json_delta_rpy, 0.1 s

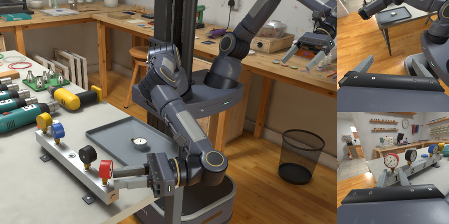R 514 -667 70, -43 -90 -3, -90 43 0, 31. L 463 64 215, -14 -74 -66, -96 27 -11, 110. Camera 1061 -972 545, -70 56 -44, 61 79 5

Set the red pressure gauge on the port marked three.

{"right": {"position": {"x": 0.4, "y": -0.9, "z": 0.0}, "rotation": {"roll": -0.5, "pitch": 0.3, "yaw": -2.3}}, "left": {"position": {"x": 0.0, "y": -0.1, "z": 0.0}}}
